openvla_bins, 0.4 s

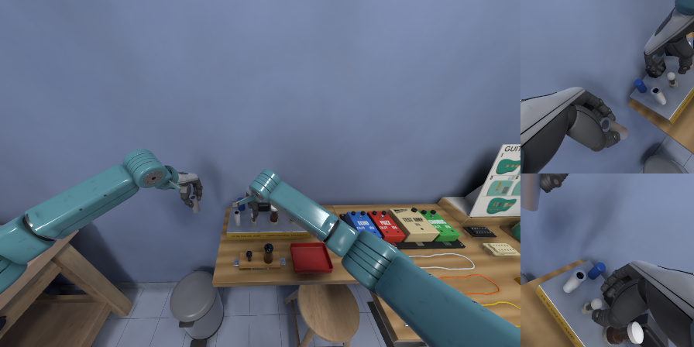R -25 137 653, 0 82 57, -23 -55 80, 36, tips 15 21 124, 24 72 125, 6 72 125. L -225 91 586, 0 82 57, -18 56 -81, 19, tips 15 -29 124, 24 -63 125, 7 -63 125. Base. Camera 608, 0 -82 -57

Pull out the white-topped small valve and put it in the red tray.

128 145 140 128 128 128 54 128 131 128 128 124 128 128 124 128 128 128 128 128 128 128 8 128 128 128 128 128 128 128 128 128 128 128 128
